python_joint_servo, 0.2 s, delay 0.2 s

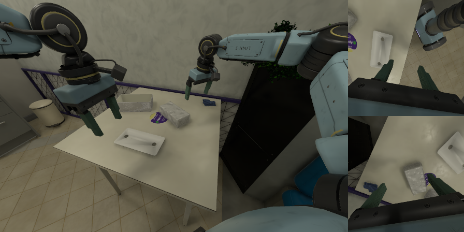R joints 124 54 -122 89 -75 78 -157, 515 -364 226, 18 2 -98, -10 100 0, 110. L joints 120 17 -104 93 -57 83 -63, 406 20 267, -6 -7 -100, -73 69 0, 65. Torso joints 183. Camera 99 -38 479, 72 -35 -60, -44 -90 0
right.servo_j([2.161, 0.948, -2.126, 1.548, -1.310, 1.354, -2.732])
right.gripper.move(0.110)
left.servo_j([2.102, 0.297, -1.813, 1.618, -0.987, 1.443, -1.103])
left.gripper.move(0.065)
torso.move(0.183)

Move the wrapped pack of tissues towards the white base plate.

right.servo_j([1.947, 0.795, -2.109, 1.393, -1.379, 1.075, -2.761])
left.servo_j([2.151, 0.315, -1.922, 1.898, -1.016, 1.137, -0.378])
left.gripper.move(0.046)
